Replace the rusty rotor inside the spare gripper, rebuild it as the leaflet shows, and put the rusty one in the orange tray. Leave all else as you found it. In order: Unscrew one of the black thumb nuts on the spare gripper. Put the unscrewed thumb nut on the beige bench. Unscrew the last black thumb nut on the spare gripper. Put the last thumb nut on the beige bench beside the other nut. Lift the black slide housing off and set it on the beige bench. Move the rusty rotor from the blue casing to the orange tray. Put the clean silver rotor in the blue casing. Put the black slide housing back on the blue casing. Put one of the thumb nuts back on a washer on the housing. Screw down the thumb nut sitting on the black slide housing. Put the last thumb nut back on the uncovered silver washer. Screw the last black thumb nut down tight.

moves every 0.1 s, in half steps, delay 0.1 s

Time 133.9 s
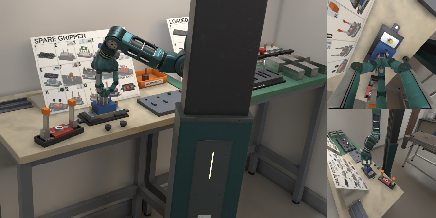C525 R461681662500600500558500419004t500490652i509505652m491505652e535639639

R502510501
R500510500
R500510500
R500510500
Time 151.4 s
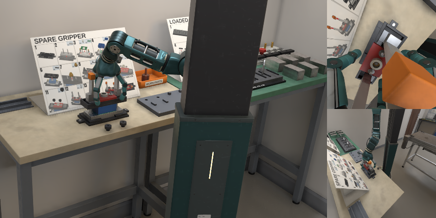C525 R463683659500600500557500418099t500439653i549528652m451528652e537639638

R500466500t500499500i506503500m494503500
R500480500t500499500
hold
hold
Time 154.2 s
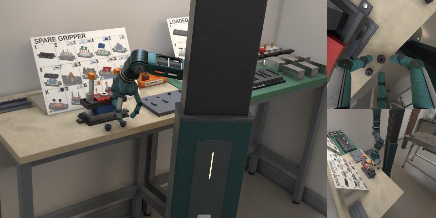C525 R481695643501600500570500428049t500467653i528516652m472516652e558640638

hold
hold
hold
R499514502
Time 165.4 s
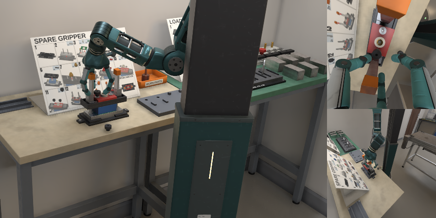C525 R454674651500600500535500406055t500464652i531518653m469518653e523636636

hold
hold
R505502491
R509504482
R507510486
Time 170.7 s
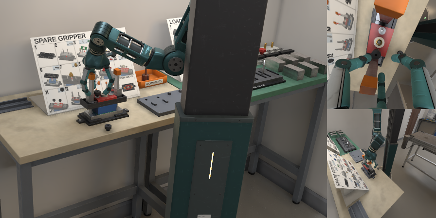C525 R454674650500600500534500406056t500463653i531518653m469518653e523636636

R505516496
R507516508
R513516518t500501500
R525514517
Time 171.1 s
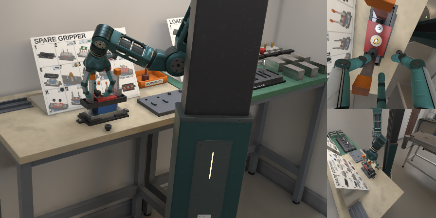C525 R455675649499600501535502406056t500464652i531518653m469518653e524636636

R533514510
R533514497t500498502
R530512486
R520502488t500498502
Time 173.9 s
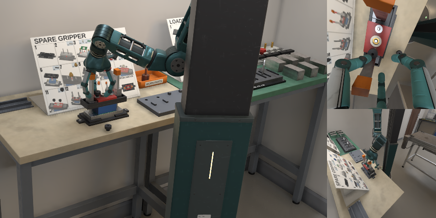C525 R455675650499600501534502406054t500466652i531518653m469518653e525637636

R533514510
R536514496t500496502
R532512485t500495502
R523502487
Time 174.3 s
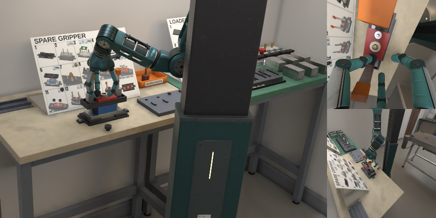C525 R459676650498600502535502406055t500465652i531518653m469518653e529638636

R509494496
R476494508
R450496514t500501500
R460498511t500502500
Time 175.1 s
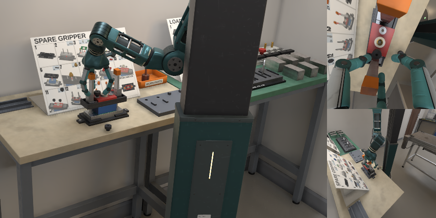C525 R454674651501600500534500406056t500464652i531518653m469518653e523636636

hold
R503504490
R507506481
R506512485
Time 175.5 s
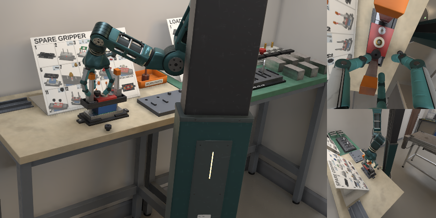C525 R454675650500600500534500406056t500464652i531518653m469518653e523636636

R505516496
R507516508
R513514518t500500501
R524514519
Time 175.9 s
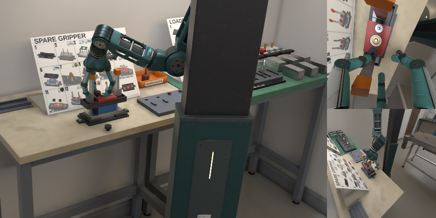C525 R455676649499600501535501406055t500465651i531518653m469518653e524636636

R533514510
R536514496t500496502
R532512487t500496502
R520502488t500497502
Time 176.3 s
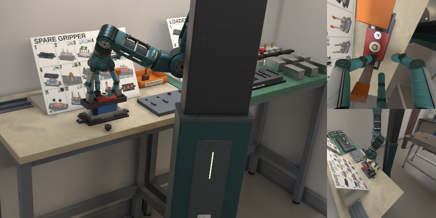C525 R459676651498600502535502406055t500465652i531518653m469518653e529638636

R509494496
R491494504t500500501
R475496509t500501500
R470500500t500502499
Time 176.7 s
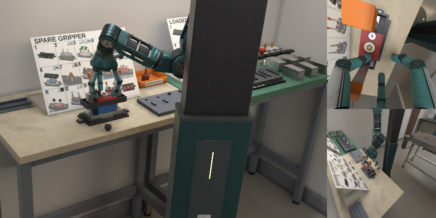C525 R460675649500600501535501406057t500462654i531518653m469518653e529638636

R472504488
R483512489
R495516497
R505516507
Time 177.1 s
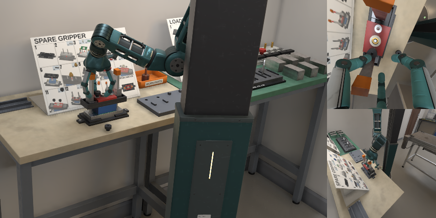C525 R455675649500600501534500406055t500465652i531518653m469518653e524636636

R511516517
R522514518t500497501
R533514510t500495502
R536512496t500494502
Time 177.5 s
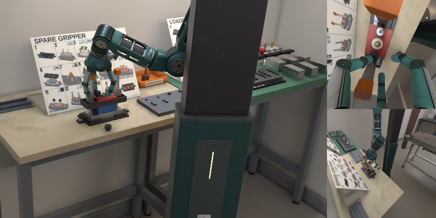C525 R456676651499600501535502406053t500467651i531518653m469518653e526637636

R532512485t500494503
R522502489
R511494497
R493494505
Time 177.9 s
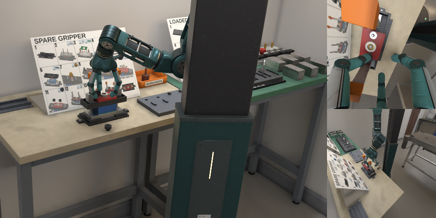C525 R461675649499600502535502406058t500461653i531518653m469518653e530638636

R475496509t500502500
R470502500t500503499
R472504488
R484512487
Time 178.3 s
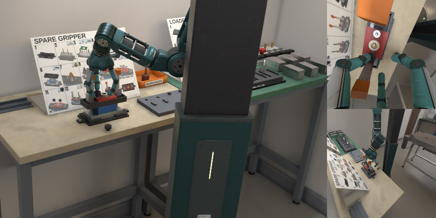C525 R456675650501600500534500406056t500463653i531518653m469518653e524637636

R496518495
R507516508
R513516518
R522516518
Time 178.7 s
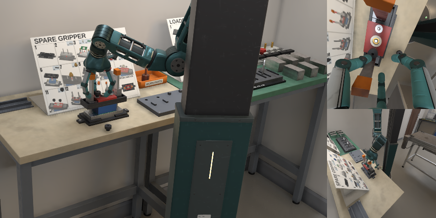C525 R455676649499600501534502406055t500465652i531518653m469518653e524636636

R531514509
R536514496t500495502
R532512485
R523502487t500496502
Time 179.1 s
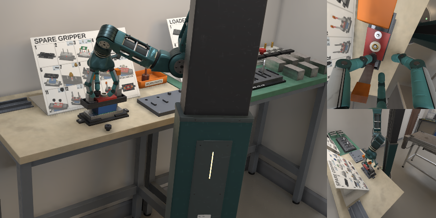C525 R458676651498600502535502406055t500465652i531518653m469518653e529638636

R509494496
R476494508
R450496514t500501500
R460498511t500502499
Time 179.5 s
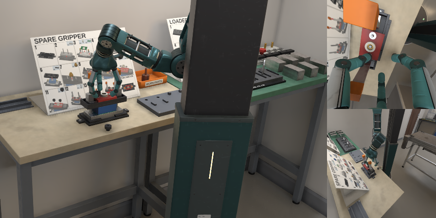C525 R459675650500600501535501406057t500461654i531518653m469518653e528637636

R485500503
Rt500502499
hold
hold
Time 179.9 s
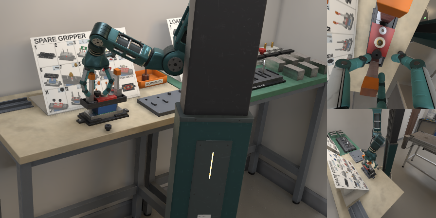C525 R454675651501600500534500406056t500463653i531518653m469518653e523636636

hold
R503502490
R507506481
R506512485
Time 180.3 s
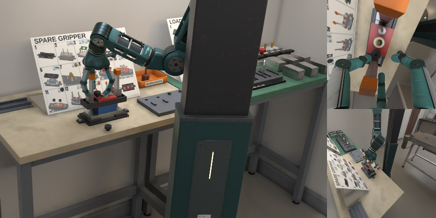C525 R454675650500600500534500406056t500464652i531518653m469518653e523636636

R505516496
R507516508
R513516518
R525514517
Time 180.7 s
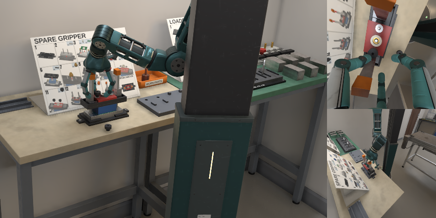C525 R455676649499600501535502406055t500464652i531518653m469518653e524636636

R534514509
R534514495t500497502
R530512486
R520502488t500498502
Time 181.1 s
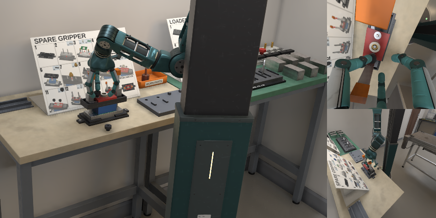C525 R459676651498600502535502406055t500465651i531518653m469518653e529638636

R509494496
R491494504
R475496509t500501500
R470500500t500501499
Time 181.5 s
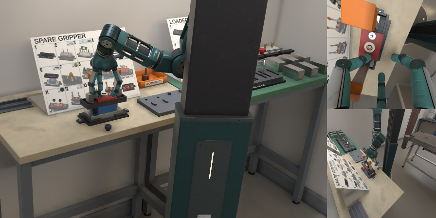C525 R460675649500600501535501406056t500463653i531518653m469518653e529638636

R472504488
R484512487
R496516498
R506516510
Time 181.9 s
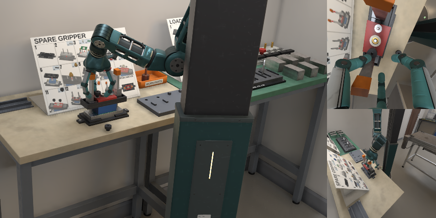C525 R455676649500600501534500406055t500464652i531518653m469518653e524636636

R513516518
R523514516
R533514510t500496502
R535512498t500495503
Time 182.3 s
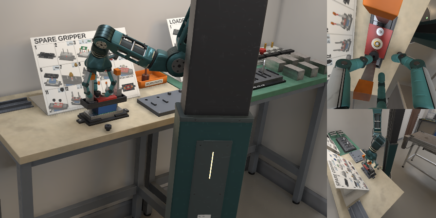C525 R456676651499600501535502406053t500467651i531518653m469518653e526637636

R533510488t500495503
R524502488t500495502
R513496498
R493494505
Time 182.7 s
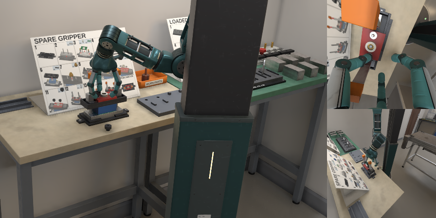C525 R461676649499600502535502406057t500462653i531518653m469518653e530638636

R475496509t500501500
R469502499t500502499
R472504488
R484510487t500502499
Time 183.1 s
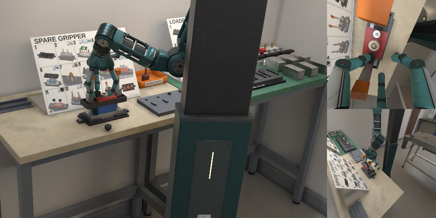C525 R457675650501600500534500406057t500462653i531518653m469518653e526637636

R497516496
R507516508
R513516518
R523514516t500499501
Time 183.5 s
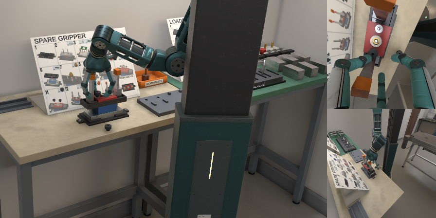C525 R455676649499600501534501406055t500465651i531518653m469518653e524636636

R531514509t500497502
R536512496t500496503
R534512486t500496503
R523502487t500496502
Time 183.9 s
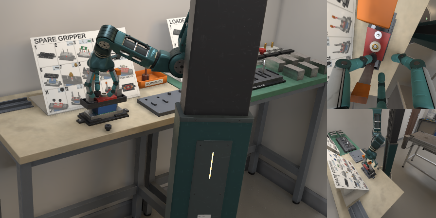C525 R458676651499600502535502406055t500465652i531518653m469518653e529638636

R509496496
R476494508
R450496514t500501500
R460498511t500502499
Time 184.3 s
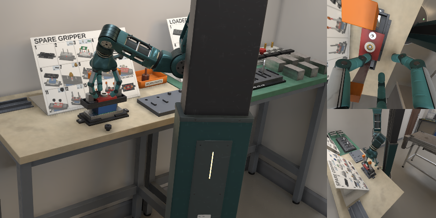C525 R459675650500600501535501406057t500461654i531518653m469518653e528637636

R485500503
hold
hold
hold
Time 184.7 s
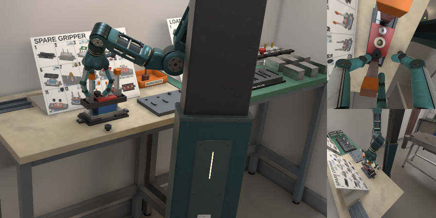C525 R454675651501600500534500406056t500463653i531518653m469518653e523636636

hold
R503502490
R507506481
R506512485
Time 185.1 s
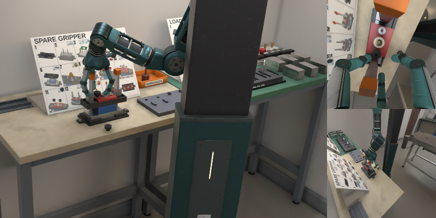C525 R454675650500600500534500406056t500463653i531518653m469518653e523636636

R505516496
R507516508t500501500
R513516518
R525514517
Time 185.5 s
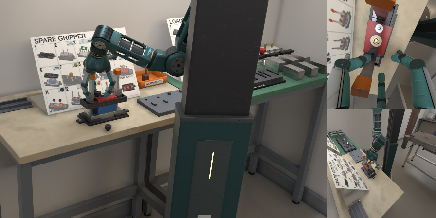C525 R455676649499600501535502406056t500464652i531518653m469518653e524636636

R533514510
R534514495
R530512486
R520502488t500499502
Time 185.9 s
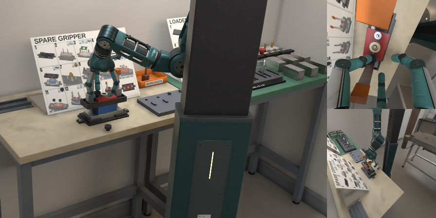C525 R459676651498600502535502406055t500464652i531518653m469518653e529638636

R509494496
R491494504
R475496509t500501500
R470500500t500501499
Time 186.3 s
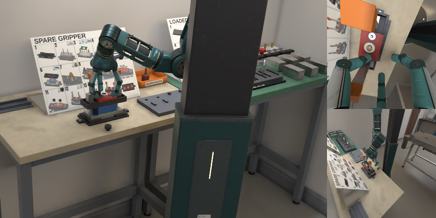C525 R459675650500600500535500406056t500463654i531518653m469518653e527637636

R472504488
R484512487t500500499
R496516495
R505516507
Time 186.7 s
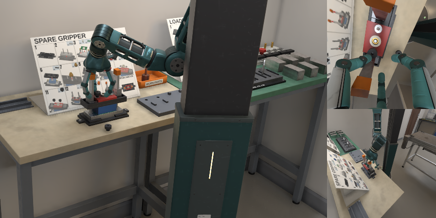C525 R455676649500600501534500406055t500464652i531518653m469518653e524636636

R511514517
R522514518
R533514510t500496502
R535512498t500495503
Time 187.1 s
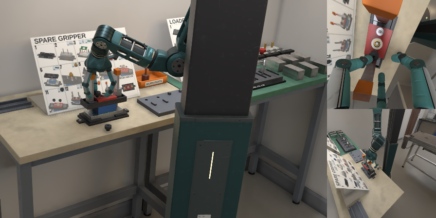C525 R456676651499600501535502406053t500467651i531518653m469518653e526637636

R532510487t500495503
R523502487t500495502
R512496495
R493494505
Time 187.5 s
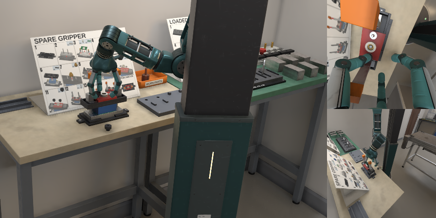C525 R461676649499600501535502406057t500461653i531518653m469518653e530638636

R475496509t500501500
R470500500t500503499
R472504488
R484512487
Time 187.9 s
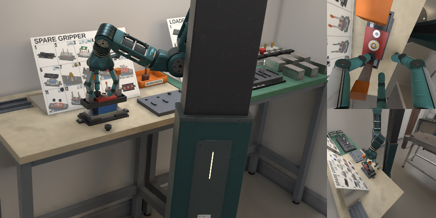C525 R457675650501600500534500406057t500462653i531518653m469518653e526637636

R495518497
R506516510
R513514518
R523514516
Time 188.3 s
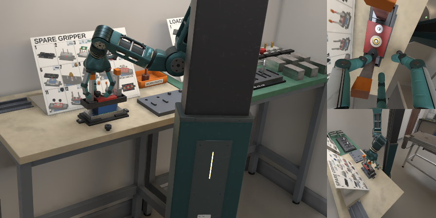C525 R455676649499600501534501406054t500466651i531518653m469518653e524636636

R531514509t500496502
R536514496
R532512485t500495502
R523502487t500496502
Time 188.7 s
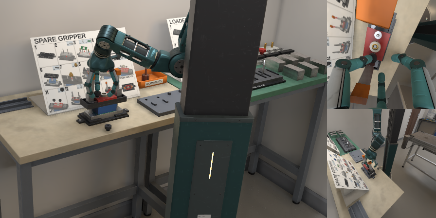C525 R458676651498600502535502406055t500465652i531518653m469518653e529638636

R508494497
R476494508
R450496514t500501500
R460498511t500502499
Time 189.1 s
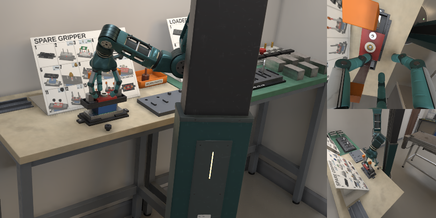C525 R459675650500600501535501406057t500461653i531518653m469518653e528637636

R485498503
Rt500502499
hold
hold
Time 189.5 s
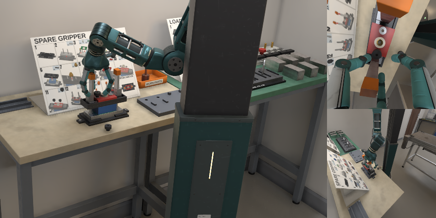C525 R454675651501600500534500406056t500463653i531518653m469518653e523636636

hold
R503504490
R507506481
R507512483
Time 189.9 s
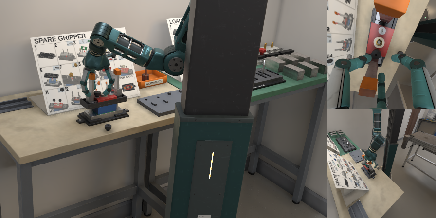C525 R454675650500600500534500406056t500464652i531518653m469518653e523636636

R505516496
R507516508
R513514518
R524514519t500499501
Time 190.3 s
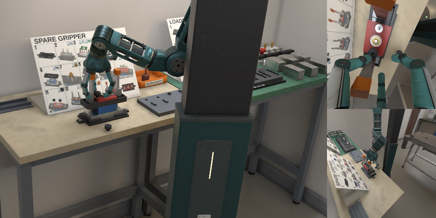C525 R455676649499600501535501406055t500465651i531518653m469518653e525636636

R533514510
R535512498t500496502
R532510487
R522502489t500497502
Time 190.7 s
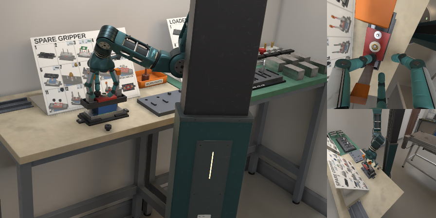C525 R458676651498600502535502406055t500465652i531518653m469518653e529638636

R512494495
R491494504t500501501
R473496508t500502500
R469500499t500502499
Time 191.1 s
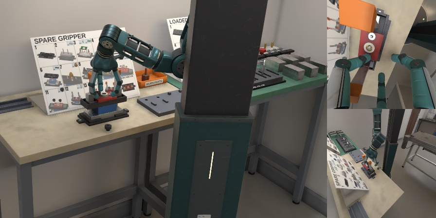C525 R460675650500600501535501406057t500462654i531518653m469518653e529638636

R474504489
R485512490
R496516498
R505516507
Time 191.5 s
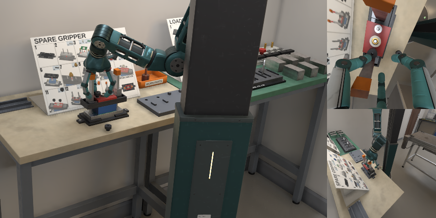C525 R455676649501600501534500406055t500464652i531518653m469518653e524636636

R511514517
R522514518
R531512509t500495502
R535512498
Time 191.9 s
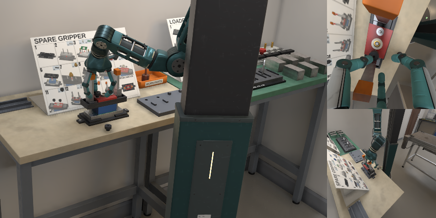C525 R456676651499600501535502406053t500468651i531518653m469518653e526637636

R533510488t500494503
R526502489t500495502
R511494497
R476494508
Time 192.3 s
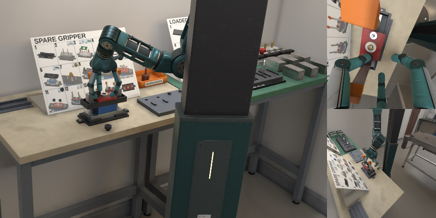C525 R461676649499600501535502406058t500461653i531518653m469518653e530638636

R448496513t500502500
R459500510t500503499
R485500503t500503499
hold
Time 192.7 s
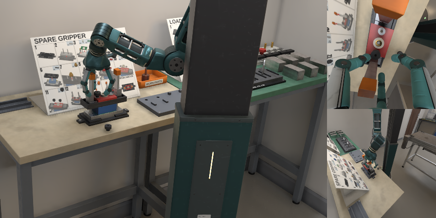C525 R454675651501600500534500406057t500462653i531518653m469518653e523636636

hold
hold
hold
R503502490
